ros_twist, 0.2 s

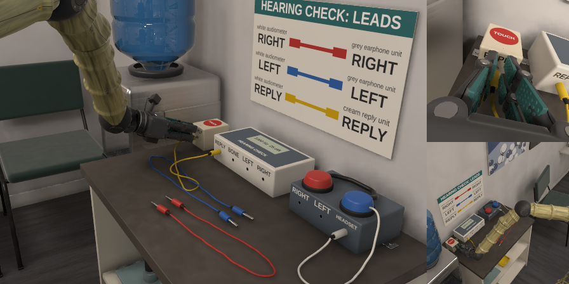R 1045 4 58, 86 -36 -36, -39 -92 0, 14. Camera 112 -747 516, 76 53 -38, 58 -81 1

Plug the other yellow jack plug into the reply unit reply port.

twist: {linear: {x: 0.023, y: -0.009, z: 0.000}, angular: {x: 0.00, y: 0.00, z: 0.00}}
gripper: {position: 0.000}
